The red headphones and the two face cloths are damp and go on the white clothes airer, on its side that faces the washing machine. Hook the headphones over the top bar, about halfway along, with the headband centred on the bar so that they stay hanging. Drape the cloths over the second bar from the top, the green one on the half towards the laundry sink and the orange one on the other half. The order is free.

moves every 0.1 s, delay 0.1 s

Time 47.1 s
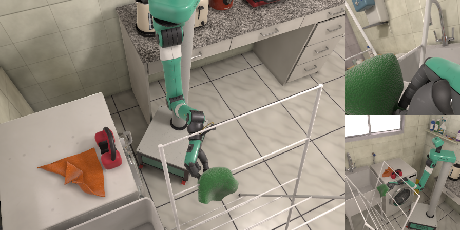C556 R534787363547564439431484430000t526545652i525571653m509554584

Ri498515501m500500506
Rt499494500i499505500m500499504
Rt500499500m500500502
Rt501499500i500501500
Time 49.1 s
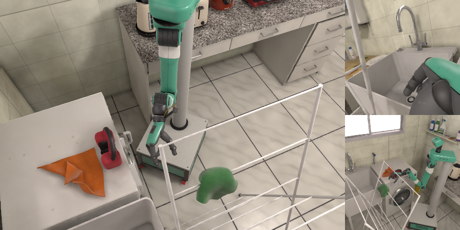C556 R486782384543567440426488434051t521510653i521606655m508555593

R449494489t500504500
R450493489502502500500t500504500i500495500
R449493489502503500500t500504500i500495500
R449494490502502500500t500504500i500495500
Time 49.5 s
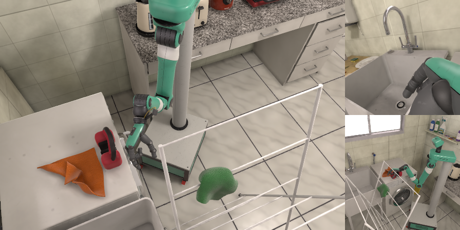C556 R463780379542569441424491435043t521514653i521601655m508555593

R449494491502502500500t500504500i500495500
R449494492502502500500t500504500i500495500
R449495493502502500500t500504500i500495500
R448497494502502500500t500504500i500495500
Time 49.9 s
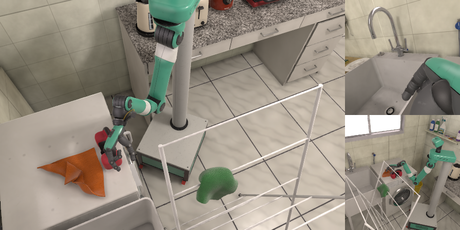C556 R440777376542571443423494436035t521519653i522594655m508555593

R448500495502502500500t500504500i500495500
R448502497t501504500i501495500
R448504499501502500500t501504500i501494500
R448507500501502500500t500504500i500495500
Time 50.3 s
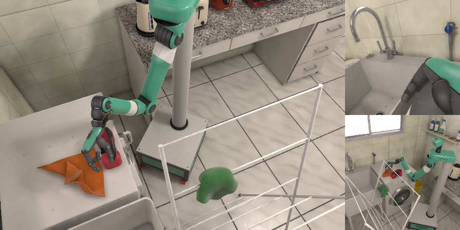C556 R417778374541572444422496438027t521524653i522588655m508555593

R449511501501502500500t499504500i500495500
R450514503502502501500t500504500i501495500
R451518504502502501500t500505500i501494500
R452520504501502500500t500505500i500495500
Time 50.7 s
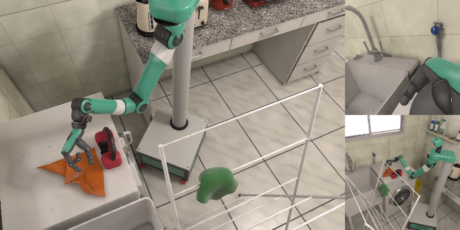C556 R394783376540573445421498439019t521529653i523582655m508555593

R454523504t500505500i500495500
R456525504501502500500t500505500i501495500
R461524504t500505500i501495500
R467522504501501501500t500505500i501495500
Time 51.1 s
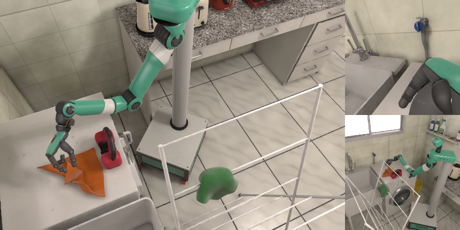C556 R374793378541574446420500440010t521535653i524575655m508555593

R477516503501501501500t500505500i500495500
R486510502t500505500i500495500
R494504500t500505500i501494500
Rt500505500i501495500
